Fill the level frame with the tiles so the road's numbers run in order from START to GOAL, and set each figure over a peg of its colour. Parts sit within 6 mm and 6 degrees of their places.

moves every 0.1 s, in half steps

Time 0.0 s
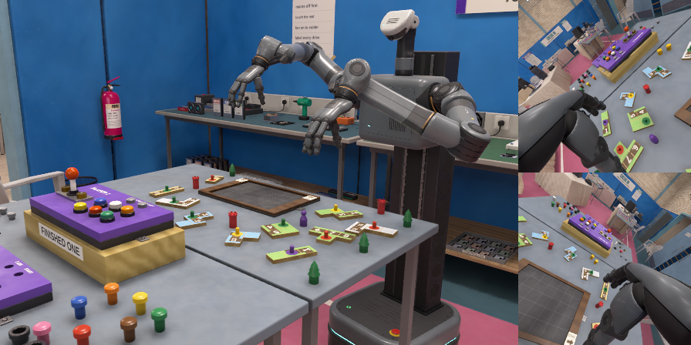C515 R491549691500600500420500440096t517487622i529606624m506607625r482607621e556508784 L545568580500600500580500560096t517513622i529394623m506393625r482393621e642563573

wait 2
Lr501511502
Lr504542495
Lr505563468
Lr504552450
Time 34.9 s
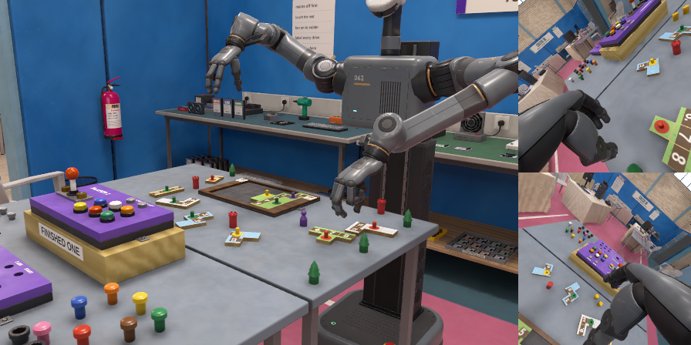C515 R473532637499600499435499424096t517487622i529606623m506607625r487540567e515493742 L556600538500600500587500550035t517479623i526427625m506428625r487460566e661516555

R465510471495500503500
R460514466495500505500
R454518461495502505500
R449528456495504503500
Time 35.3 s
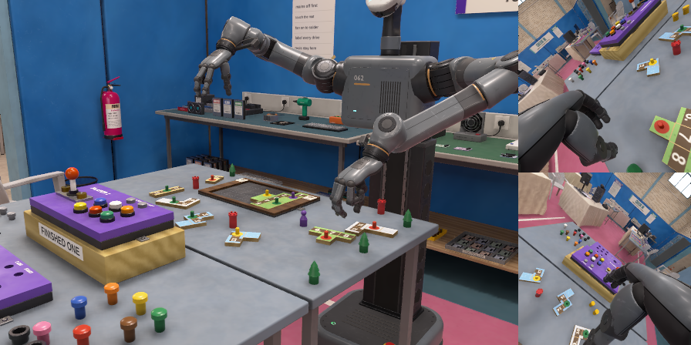C515 R465535630496600496435495424096t517487622i529606623m506607625r487540567e505503736 L556600538500600500587500550035t517479623i526427625m506428625r487460566e661516555

R446538452493506504500
R446546452493508504500e457578452
R448554452493512504500e462588449
R450568452495514503500e469594443 Le498492500
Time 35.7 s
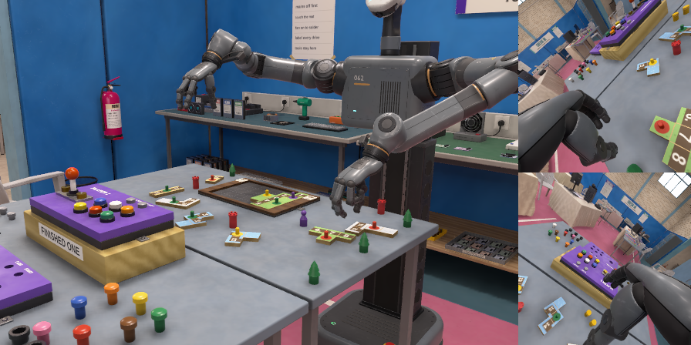C515 R452545619494599491430490429096t517487622i529606623m506607625r487540567e495520726 L556600537500600500587500550035t517479623i526427625m506428625r487460566e661516555

R457576452496514501500e479598443
R466584456498516498500e489596443
R475592461500516500500e500596443
R484594463502516500500e508592445
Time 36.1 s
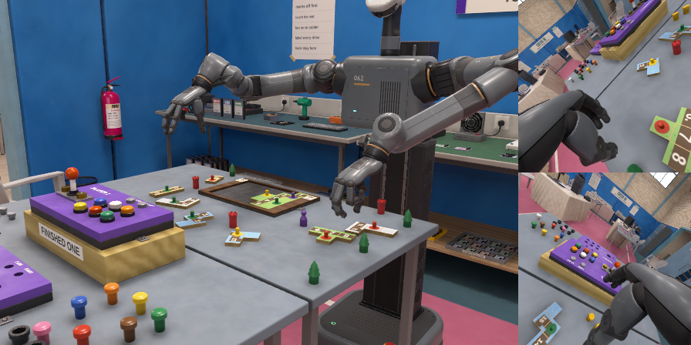C515 R444563609493599491423489437096t517487622i529606623m506607625r487540567e493541713 L556600537500600500587500550035t517479623i526427625m506428625r487460566e660514555

R491594467502516498500e515584448
R500592471503516497500e520576452
R507584476504514499500e525570457
R512574479504510499500e527560463
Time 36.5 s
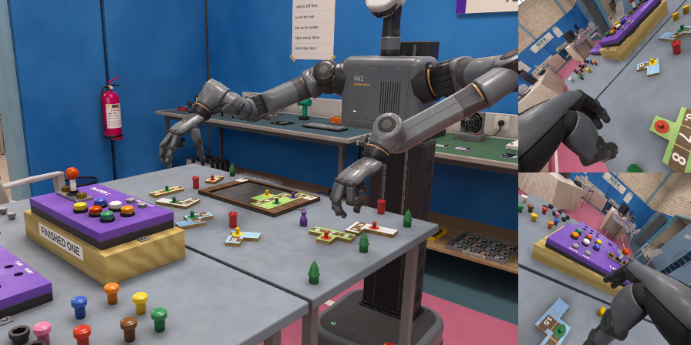C515 R443581603495600493417492445096t517487622i529606623m506607625r487540567e497558702 L556600537500600500587500550035t517479623i526427625m506428625r487460566e660515555

R515562484504508499500e526548468
R516550488504508499500e521538475
R512536491504506499500e516526482
R507522494e510514488
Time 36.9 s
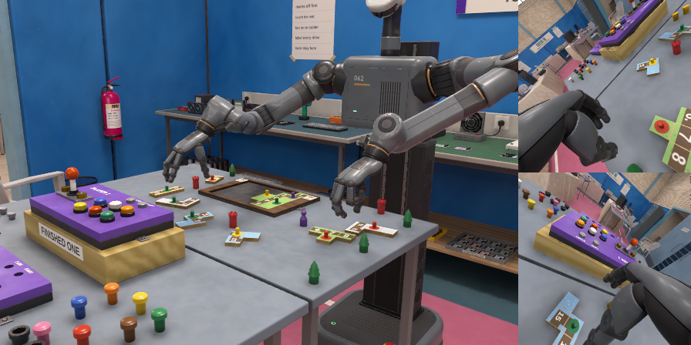C515 R446594599495600497413495451096t517487622i529606623m506607625r487540567e501566696 L556600537500600500587500550035t517479623i526427625m506428625r487460566e660515555

R503510497 L500500500
hold
hold
R500518502500494500500t500501500i500499500m500499500
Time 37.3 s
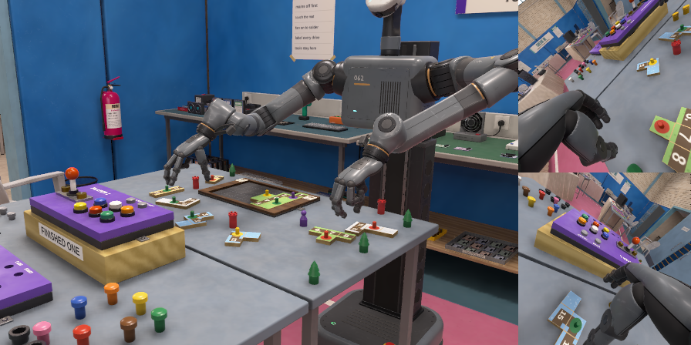C515 R447596599495600497413495451096t517487622i529606623m506607625r487540567e502567696 L556600537500600500587500550035t517479623i526427625m506428625r487460566e660515555

R500542502500488500500t500506502i499494501m500493500
R498568502500480500500t500512502i499489501m500488500
R498580500500476498500t500514502i499486501m500488500
R500570500500484498500t500511500i499488500m500488500
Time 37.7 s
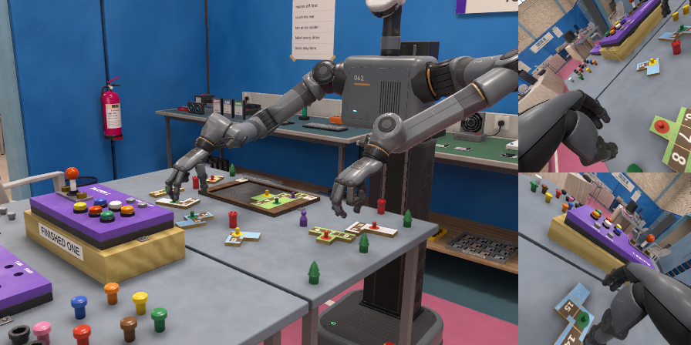C515 R447609599496600497421496439081t517498624i528595625m506596625r487540567e504570698 L556600537500600500587500550035t517479623i526427625m506428625r487460566e660515555

R500546500498492500500t500509499i499488500m500488500
R502522500t500508499i499489500m500488500
Rt500512500i499488500m500488500
R500498500t500512500i499488500m500488500
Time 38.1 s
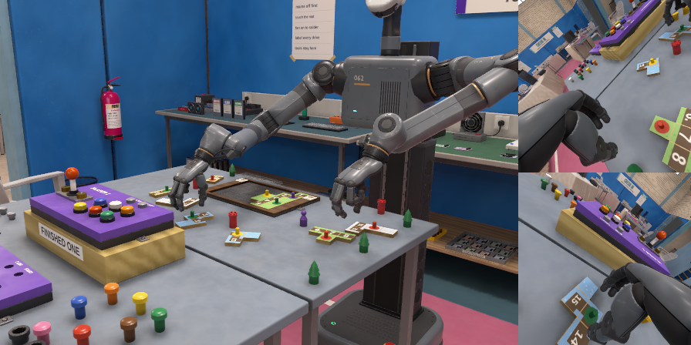C515 R447615599496600497423495437055t517509623i527580625m506582625r487540567e505572698 L556600537500600500587500550035t517479623i526427625m506428625r487460566e660515555

Rt500511500i499488500m500488500
Rt500510500i499488500m500488500
Rt500509500i499494500m500495500
Rt500509500i500496500m500495500
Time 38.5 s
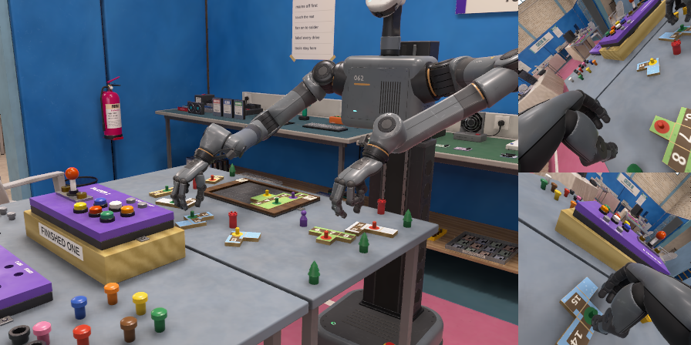C515 R447615599496600497423495437028t517522624i525566625m506568625r487540567e505572698 L556600537500600500587500550035t517479623i526427625m506428625r487460566e660515555

Rt500502499i500497499m500497499
Rt501510497i499492498m500491498r500500498
R500502502t500502500i500499500m500498500r500500499
R501510504t500506499i500498499m500498499
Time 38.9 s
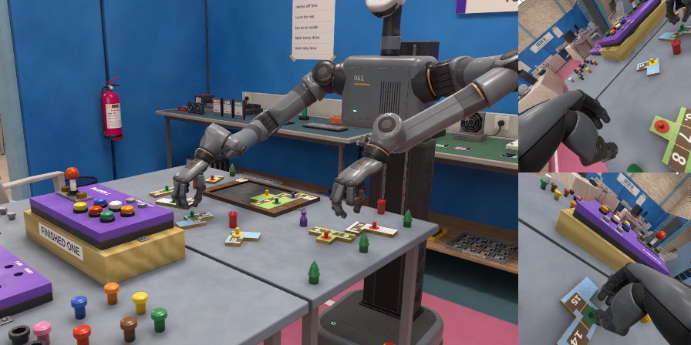C515 R447615599496600497423495437016t518530622i525561624m506562624r487540566e505572699 L556600537500600500587500550035t517479623i526427625m506428625r487460566e660515555

R499520506t499496502i500504501m500503501r500500501
R501526504t499500500i500501500m500499500
R500528502t500506498i500496499m500496499r500500498
R500524500t500504500i500497500m500496500r500500501
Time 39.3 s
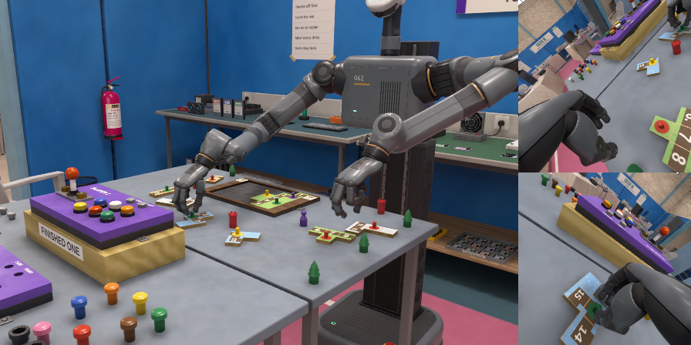C515 R447620600497600497423495437015t517531623i525562624m506562624r487540566e506573699 L556600537500600500587500550035t517479623i526427625m506428625r487460566e660515555

R500516500m500497501r500500501
Ri500499501m500498501
Rt500502501i500497501m500496501
Rt500502501i500496500m500495500
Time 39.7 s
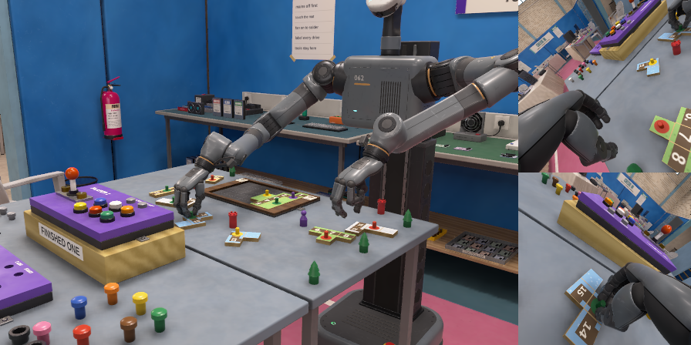C515 R447622600496600496423495437008t517534623i525559625m506558625r487540567e507574698 L556600537500600500587500550035t517479623i526427625m506428625r487460566e660515555

Rt500498501i500495500m500495500
Rt500501500i500498500
Rt501511497i499494498m500496498r500500498
R500504502t503521492i499489495m500492495r500500497
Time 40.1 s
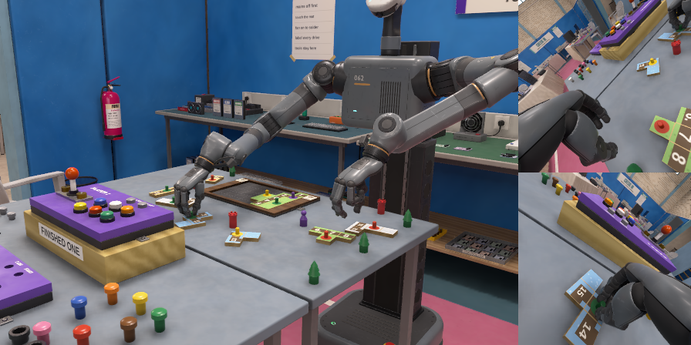C515 R447622600496600496423495437004t516535624i524558625m506553624r487540567e507574698 L556600537500600500587500550035t517479623i526427625m506428625r487460566e660515555

R500486502t504527488i499486494m500490494
R501460504500498500500i499485494r500500497
R511430514500488500500t504522490i499483493r500500497
R524418525498478500500t504514495i499485495m500498499r500500497e479468552
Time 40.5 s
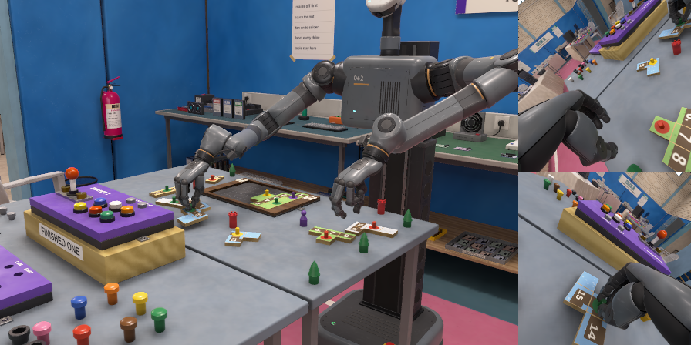C515 R448614601497600497425495434000t515540622i525559625m506548621r487540563e505571702 L556600537500600500587500550035t517479623i526427625m506428625r487460566e660515555

R534432535498470500500t504515494i499484494m500497499r500500497
R542458542498464498500t505518493i499483493m500496498r500500497
R543478544497462497500t505521491i499482493m500495497
R543490546498462498500m500495497r500501498
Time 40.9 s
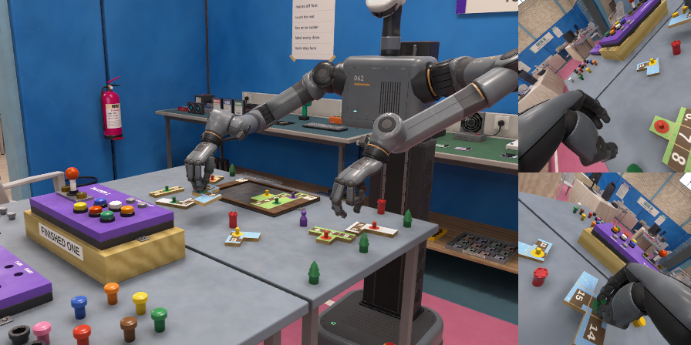C515 R456604610498600494444494417000t515539622i525558625m506547621r487540559e503565716 L556600537500600500587500550035t517479623i526427625m506428625r487460566e660515555

R545496545498462498500t505522491i498482493m500494497r500501498
R544498543497462497500
R544498543497462497500
R544500543499460496500t506522491i498481492r500501499
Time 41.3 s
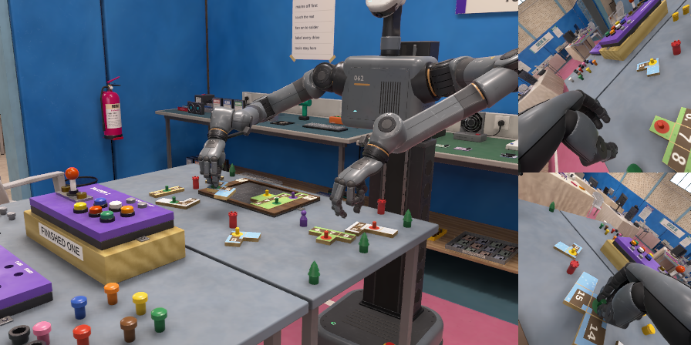C515 R466603619501600492469493405000t515540622i525559626m506547621r487541557e505559729 L556600537500600500587500550035t517479623i526427625m506428625r487460566e660515555

R544500543499460496500
R544498543497462497500
R544498543497462497500
R544498543500462498500
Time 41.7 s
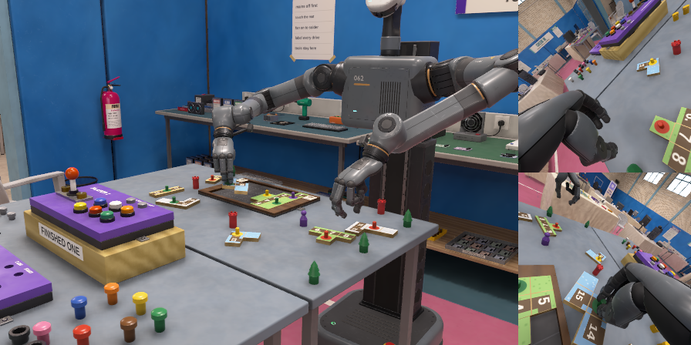C515 R476604629505600492498492400000t516540622i525559626m506547621r487542557e507552738 L556600537500600500587500550035t517479623i526427625m506428625r487460566e660515555

R544498543500460498500
R544500543499460496500
R544500543499462496500
R544500543501462496500
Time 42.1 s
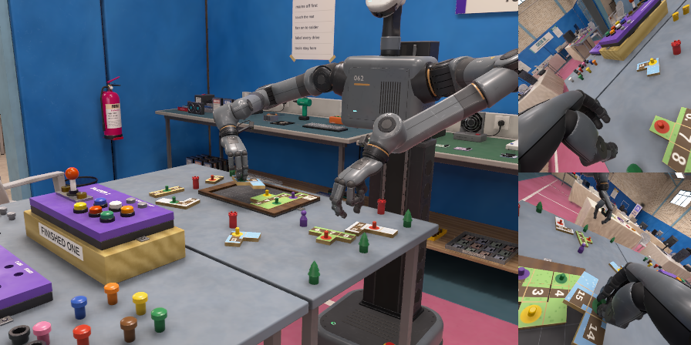C515 R485603637508599493523492403000t516540622i525559626m506547621r487542557e510549744 L556600537500600500587500550035t517479623i526427625m506428625r487460566e660515555

R544500543501460496500e507490515
R544500543501460496500
R544500543501462496500
R544498543502462498500i498480492r500501500
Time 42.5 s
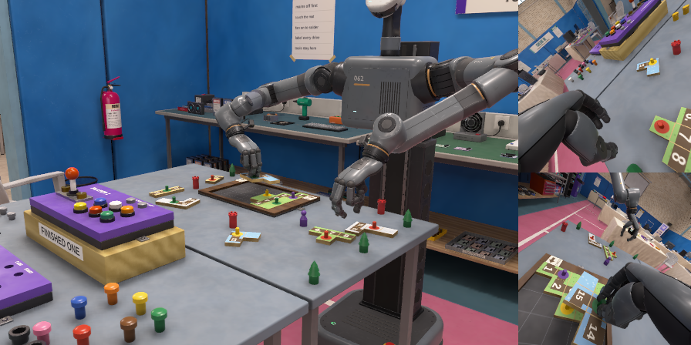C515 R496604647512599497552491415000t516540622i525559626m506547621r487542557e512547747 L556600537500600500587500550035t517479623i526427625m506428625r487460566e660515555

R546502543502462498500
R546508541501462496500
R542520540501462496500
R539530536502466498500
